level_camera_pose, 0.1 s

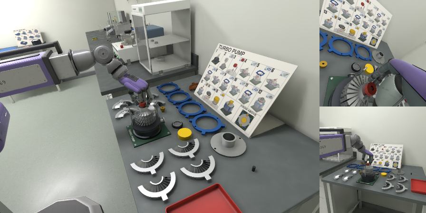R -110 365 607, -1 100 -1, 97 1 -26, 32, tips 15 24 122, 24 71 123, 7 71 123, -9 31 77, -18 33 68. Base. Camera 516, -6 54 84, 99 11 0
R472591402499600499597501474032t500500500i500500500m500500500r500500500l500500500 B500500500

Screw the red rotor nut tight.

R472591402500600500597500525031i500499500l500500501
